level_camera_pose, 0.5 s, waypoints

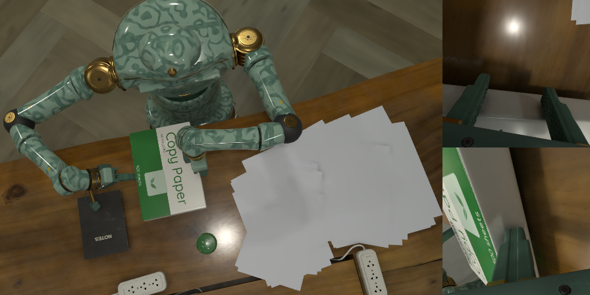R -307 1223 181, 75 64 16, -63 77 -12, 0. L -71 1227 225, 9 98 -15, 19 -16 -97, 60. Camera 1286, 0 97 23, 100 0 0
R423806295575564516437577488000 L482807306509598485519484403060

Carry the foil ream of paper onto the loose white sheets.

R426801296577562516439579488001 L480802306509598484519482403060
